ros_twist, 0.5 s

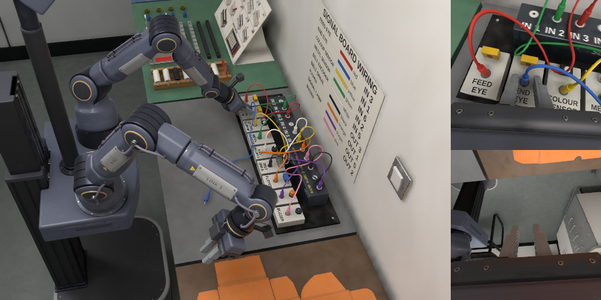R 328 -497 250, -57 0 -82, 1 -100 0, 22. L 624 213 60, 70 11 -71, 15 -99 0, 23. Base. Camera 213 -1123 1328, 16 66 -73, 98 -21 3

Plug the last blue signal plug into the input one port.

right_twist: {linear: {x: 0.000, y: 0.000, z: 0.000}, angular: {x: 0.00, y: 0.00, z: 0.00}}
right_gripper: {position: 0.022}
left_twist: {linear: {x: -0.069, y: -0.034, z: 0.062}, angular: {x: -0.23, y: 0.33, z: 0.18}}
left_gripper: {position: 0.022}
cmd_vel: {linear: {x: 0.000, y: 0.000}, angular: {z: 0.000}}
